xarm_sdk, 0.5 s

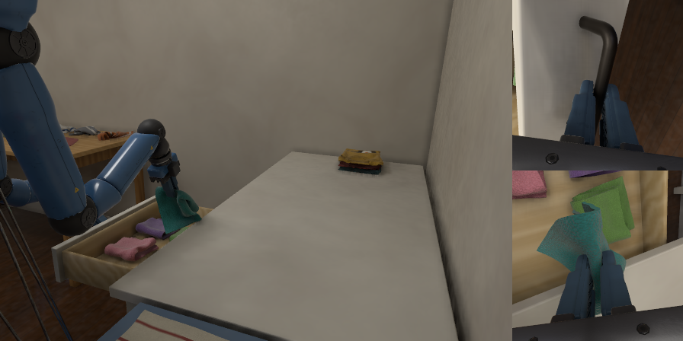R 507 -9 896, 36 18 -92, 82 41 40, 13. L 377 244 714, 35 -70 -62, -28 56 -78, 12. Base. Camera -40 -989 1287, 65 70 -28, 74 -67 2
right.set_servo_cartesian([507.1, -9.0, 895.6, 156.5, 0.0, 116.3])
right.set_gripper_position(114)
left.set_servo_cartesian([376.7, 243.5, 713.6, -128.3, 0.0, -153.6])
left.set_gripper_position(107)
base.move(0.0, 0.0, 0.0)

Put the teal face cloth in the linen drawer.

right.set_servo_cartesian([506.3, -7.1, 849.1, 157.9, 0.0, 116.3])
right.set_gripper_position(64)
left.set_servo_cartesian([374.3, 244.1, 710.4, -128.9, 0.4, -154.4])
left.set_gripper_position(0)
base.move(-0.1, 0.1, 0.0)
